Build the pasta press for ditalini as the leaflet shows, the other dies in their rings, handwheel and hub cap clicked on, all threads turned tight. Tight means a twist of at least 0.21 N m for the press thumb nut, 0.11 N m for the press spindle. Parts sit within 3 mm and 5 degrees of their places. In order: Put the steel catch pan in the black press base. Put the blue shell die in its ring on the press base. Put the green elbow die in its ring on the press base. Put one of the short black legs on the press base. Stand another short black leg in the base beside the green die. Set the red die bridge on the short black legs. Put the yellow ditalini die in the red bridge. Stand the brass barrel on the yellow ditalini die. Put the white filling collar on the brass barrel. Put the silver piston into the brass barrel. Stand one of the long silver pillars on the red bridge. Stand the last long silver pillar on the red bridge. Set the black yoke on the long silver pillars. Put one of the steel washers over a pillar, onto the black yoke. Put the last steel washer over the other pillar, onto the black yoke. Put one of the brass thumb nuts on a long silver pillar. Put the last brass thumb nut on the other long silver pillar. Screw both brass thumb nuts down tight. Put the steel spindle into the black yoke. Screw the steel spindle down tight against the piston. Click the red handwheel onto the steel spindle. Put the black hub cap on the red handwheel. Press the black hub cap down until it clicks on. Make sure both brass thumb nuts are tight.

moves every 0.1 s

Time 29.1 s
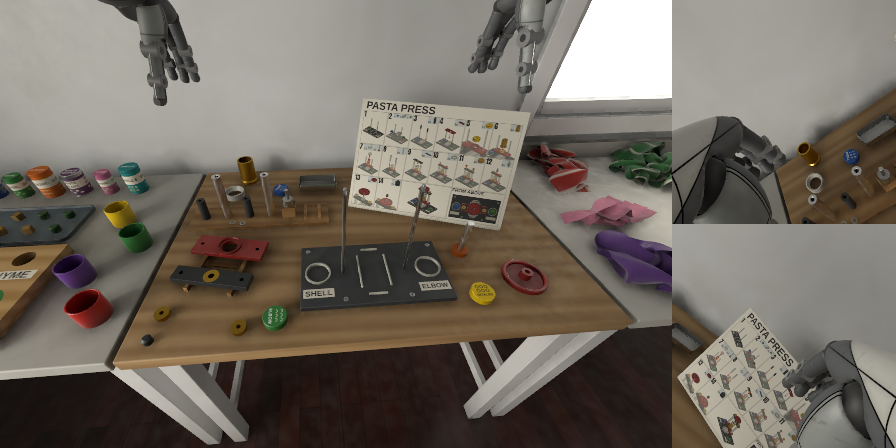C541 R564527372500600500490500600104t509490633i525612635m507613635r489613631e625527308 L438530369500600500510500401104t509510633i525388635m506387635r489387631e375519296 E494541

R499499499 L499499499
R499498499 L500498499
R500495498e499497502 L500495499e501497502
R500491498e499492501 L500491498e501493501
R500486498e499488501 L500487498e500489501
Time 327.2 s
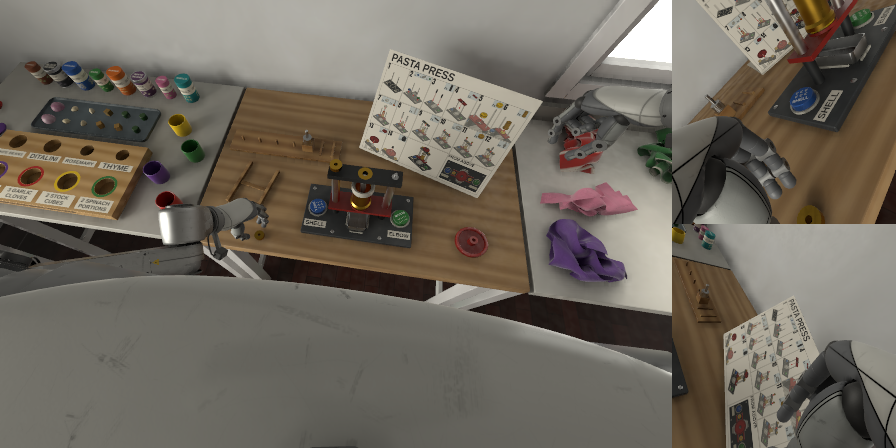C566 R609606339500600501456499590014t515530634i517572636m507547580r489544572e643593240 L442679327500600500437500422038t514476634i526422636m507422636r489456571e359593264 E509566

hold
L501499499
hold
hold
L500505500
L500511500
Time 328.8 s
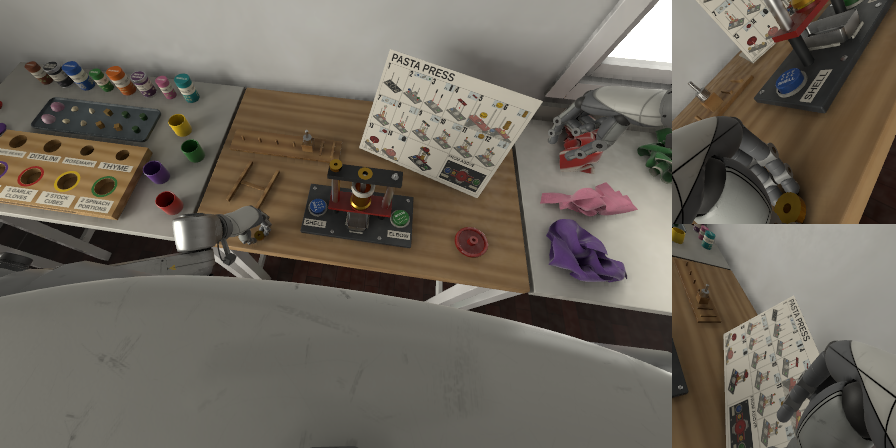C566 R609606339500600501456499590014t515530634i517572636m507547580r489544572e643593240 L443690327500600500437500422023t515470634i526431636m507431636r489456571e363601262 E509566

Lt501492498i499504499m500504498r500500499
Lt502483495i499506497m500507496r500500497
L500498499t502479494i499507497m500508497
L500492499t502481494i499508497r500500497
L501483499t502481495i498510497m500509497r500500497e494489507
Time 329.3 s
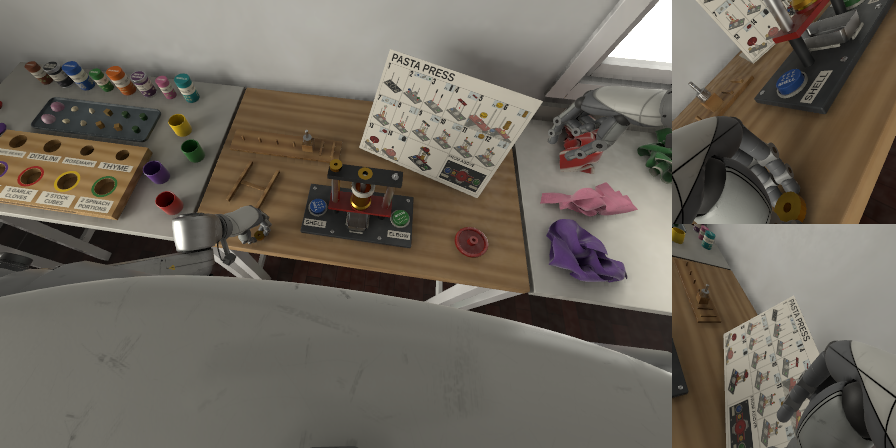C566 R609606339500600501456499590014t515530634i517572636m507547580r489544572e643593240 L443689327500600500437500422020t516468634i526432635m507432635r489456568e363600262 E509566

L508474499t502481495r500500497e494487511
L517468498t502480494i498511497m499510496r500500497
L532470497t502479494r500499497
L544475496t502479493r500499497
L549476496t502479493r500499497
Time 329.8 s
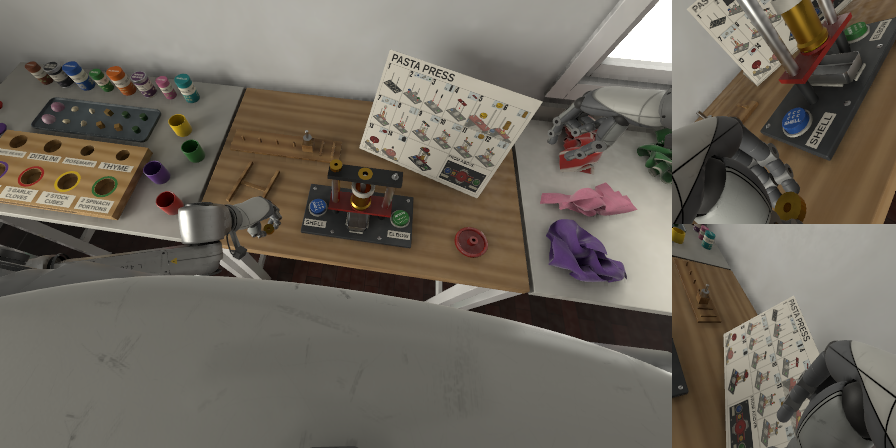C566 R609606339500600501456499590014t515530634i517572636m507547580r489544572e643593240 L456675326500600500437500422019t516468634i526432636m506433635r489456563e364600269 E509566

L548474495t502480493i498512496r500499498
L548472495t502480493r500499498e527524524
L547471494t501480493r500499499e531523527
L546471496t501480493r500499499e535523528
L545470497t501480494e540522529
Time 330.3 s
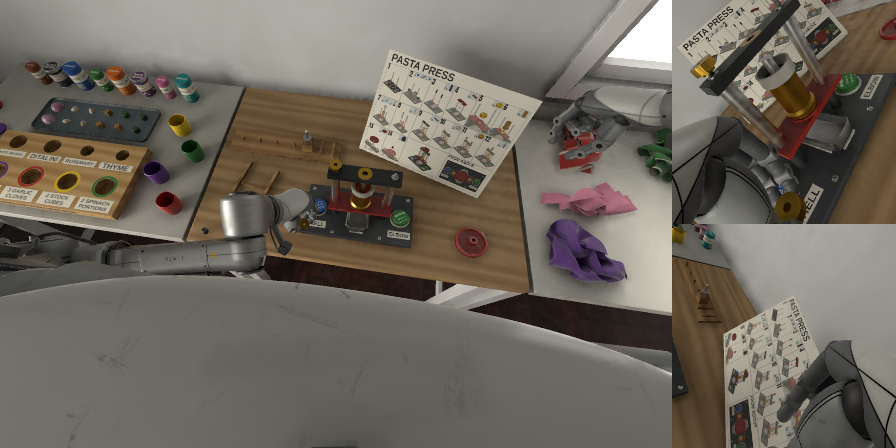C566 R608606339500600501456499590014t515530634i517572636m507547580r489544572e643593240 L481661324499600500437500422019t516468634i526432636m506433635r489454560e380613281 E509566

L545469499t501480494e543520531
L544469501t501480493e546516533
L543468503t501480493e548511534
L542466505t501479493e550507535
L541465507500500499500t501480493e551503535
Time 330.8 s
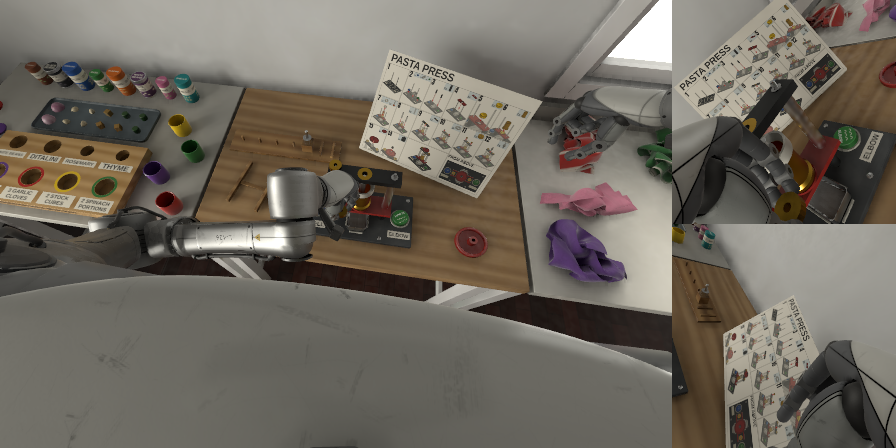C566 R608606339500600501456499590014t515530634i517572636m507547580r489544572e642593240 L505644325499600500437500422019t516468634i526432636m506433635r489454560e405621298 E509566

L540465509t501480493e551498534
L539466511t501480493e551493532
L538469514t501480494e548489529
L536480522t501480494e541488525
L532490529t501480494e532487521
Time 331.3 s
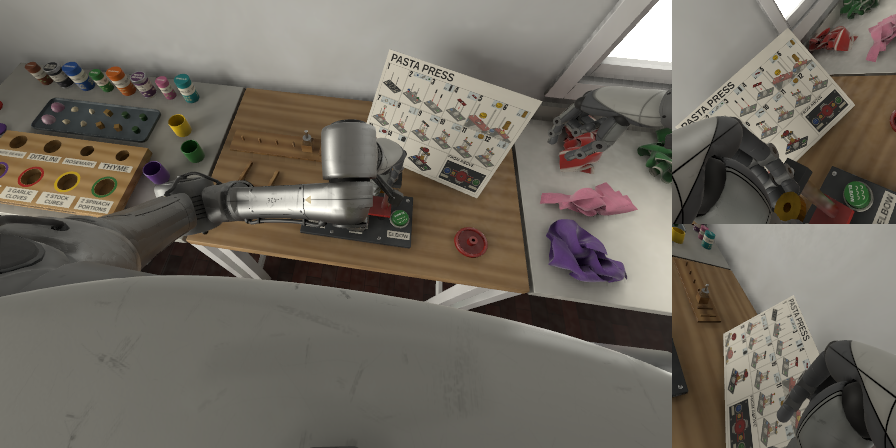C566 R608606339500600501456499590014t515530634i517572636m507547580r489544572e642593240 L526628333500600500437500422019t516468634i526432636m506433635r489454560e431617314 E509566

L524496526t501480493
L515498519t501479493
L506500509t501479493
L500500502t501480494
Lt501480494
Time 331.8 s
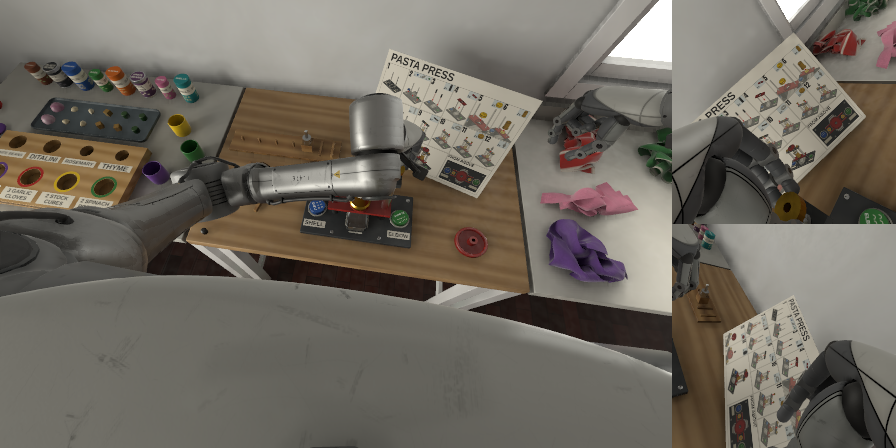C566 R608606338500600501456499590014t515530634i517572636m507547580r489544572e642593240 L534628342500600500437500422019t516468634i526432636m506433635r489454560e437614318 E509566

Lt501480494
Lt501479493
Lt501479493
L498499500t501479493
L497499500t500480494m500509497
Lt500480494
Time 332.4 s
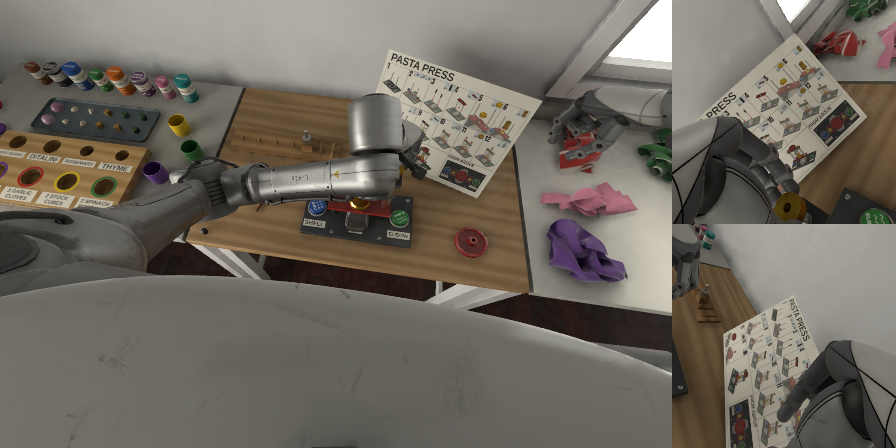C566 R608606339500600501456499590014t515530634i517572636m507547580r489544572e642593240 L534628342500600500437500422019t516468634i526432635m506433635r489454560e437614318 E509566

Lt500480494
Lt500479493
Lt500479493
L498501498t500479493
L498503498t500480494m500509496
L498505498t500480494
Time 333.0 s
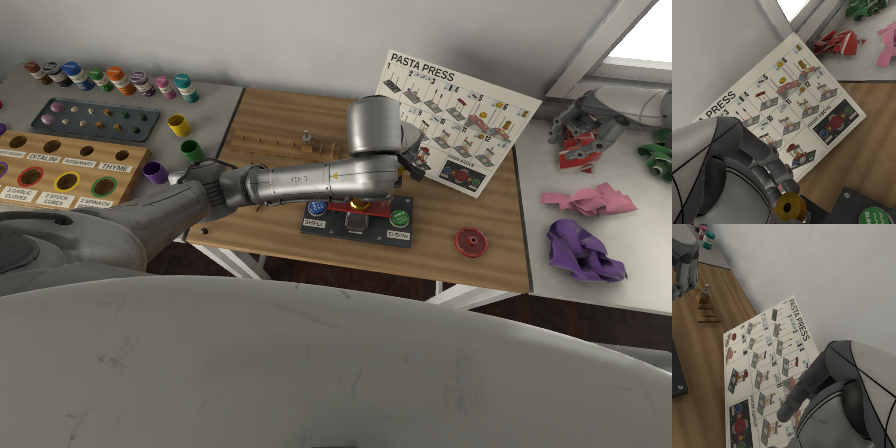C566 R608606339500600501456499590014t515530634i517572636m507547580r489544572e642593240 L533629342500600500437500422019t516468634i526432635m506433636r489454560e436614318 E509566

L498505498501500501500t500480494
L499504499t500479493
L499504499t500479493
L499504499t500479493
L499502499t500479493
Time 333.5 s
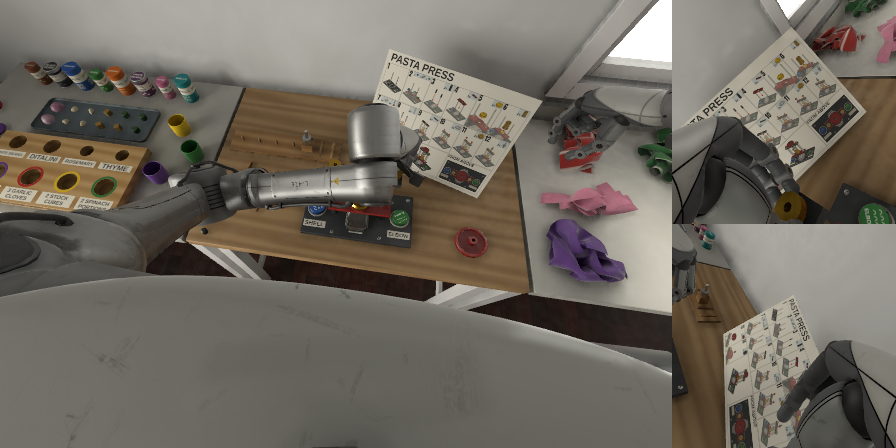C566 R608606339500600501456499590014t515530634i517572636m507547580r489544572e642593240 L533631342499600501437500422019t516468634i526432636m507433635r489454560e436615317 E509566

Lt500480494
Lt500480494
Lt500480494
Lt500480494
Lt500480494
Lt500490497i499506498m500504498
Lt500500499i500501500m500501500
L498499498t500501500i500499500m500499500
hold
Lt500501500i500499499
Li500499500m500499500
L499499499t499504500i500495500m500495500r500500501
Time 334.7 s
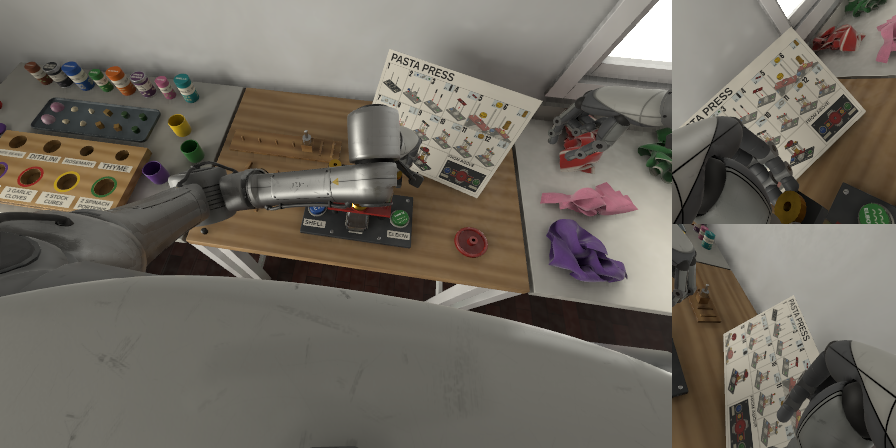C566 R608606338500600501456499590014t515530634i517572636m507547580r489544572e642593240 L533631341499600501437500422025t515470634i526429636m507430636r489454560e436615317 E509566

Lt499507500i499491500m500489499r500502505
Li499493499r500503507
Li500497500m500496500r500503507
Lr500501506
Rt500498501i500503501m499500502
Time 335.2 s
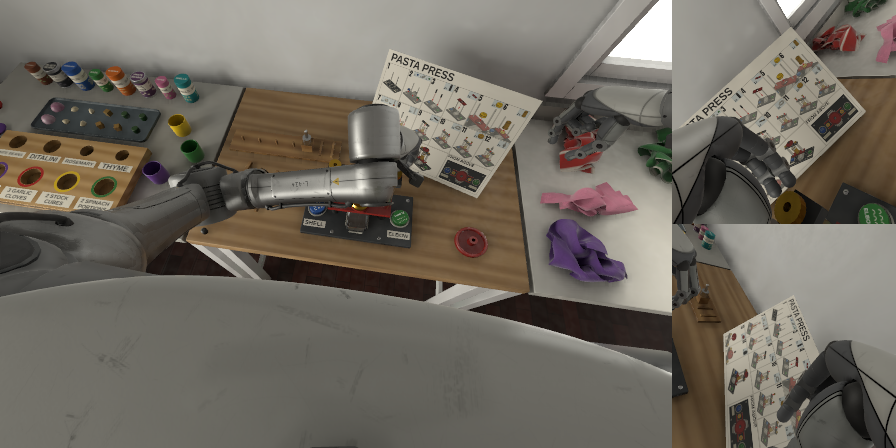C566 R608606339500600501456499590014t515530634i517572636m507547580r489544572e642593240 L533631342499600501437500422039t514477634i526421636m507421635r489457569e436615317 E509566

Rt498488502i500515502m499501516
Rt496474502i504528502m498519541 Lr500500501
Rt495467499i505531499m499550550 Lr500500501
Rt496472497i507524497m500561536
Ri506513497m502546513
